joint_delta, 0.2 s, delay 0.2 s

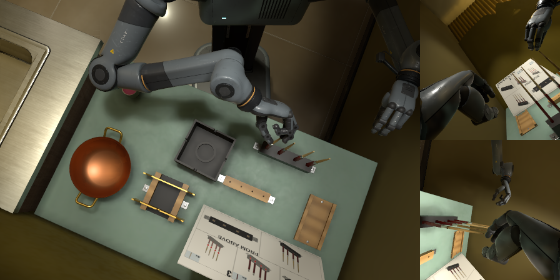R joints 39 44 -50 143 34 -61 -28, 445 61 285, 74 19 -64, -25 97 1, 20, tips 17 29 123, 25 65 125, 6 65 125, -13 40 66. L joints -40 28 26 122 -57 41 97, 405 354 233, 69 -32 -65, -59 27 -76, 20, tips 17 -28 123, 25 -66 125, 6 -65 125, -13 -40 67. Torso joints 703. Base. Camera 594 -114 1159, -16 0 -99, 0 100 0

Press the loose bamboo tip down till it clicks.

R489499489492485513495501t500500500i500500500m500500500r500500500 L501501500499500500501501t500500500i500500500m500500500r500500500 B500500500
